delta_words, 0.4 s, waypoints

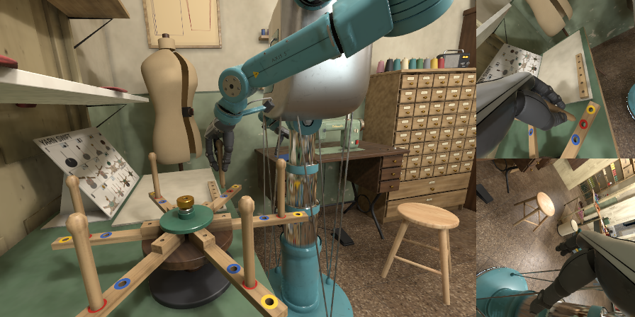R 238 250 1102, -3 96 -28, 100 4 3, 96, tips 15 -12 123, 21 106 124, 4 106 125. L -51 153 560, 1 100 0, 66 0 -75, 5, tips 16 -36 124, 24 -56 125, 6 -56 126. Base. Camera 329, -1 24 97, 100 5 0

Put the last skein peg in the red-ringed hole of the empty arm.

Rt500500500 L right 16 down 2 near 5 tipaway 1 close 5t499489496i499504498m500506497 B500500500
